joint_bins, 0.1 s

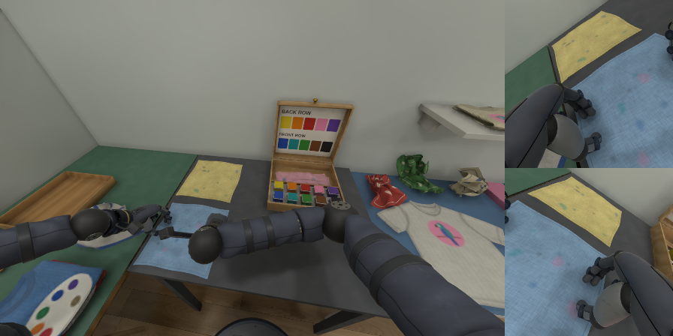R joints 64 -5 -98 102 -155 95 -69, 397 164 815, 3 16 -99, 100 -3 3, 30, tips 16 29 122, 23 72 125, 6 76 124, -10 40 64, -22 39 57. L joints 63 92 -95 124 48 -27 49, 411 350 815, 0 -16 -99, -99 13 -2, 28, tips 16 -29 123, 23 -70 125, 6 -74 124, -10 -40 64, -21 -39 57. Torso joints 652. Base. Head 5 42. Camera 133 7 1371, 74 7 -67, 9 -100 0

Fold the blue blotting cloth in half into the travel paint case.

128 128 128 128 128 128 128 94 127 113 131 129 134 129 128 134 130 128 128 131 127 128 131 128 128 128 128 128 128 128 40 128 130 129 128 128 128 128 128 128 128 128 127 128 128 128 128 128 128 128 128 128
